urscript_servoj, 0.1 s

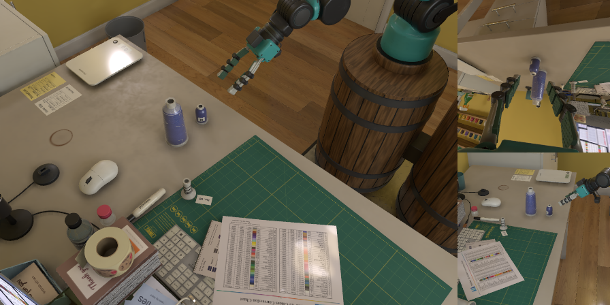R joints -68 19 143 0 42 0, 466 586 124, 28 69 -67, -92 38 1, 60. Camera -102 1187 834, 43 -45 -78, -73 -69 0
servoj([-1.1827, 0.3365, 2.4926, 0.0012, 0.7318, 0.0050])
rq_move(123)

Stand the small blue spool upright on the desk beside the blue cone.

servoj([-1.1839, 0.3202, 2.4827, -0.0001, 0.7278, 0.0068])
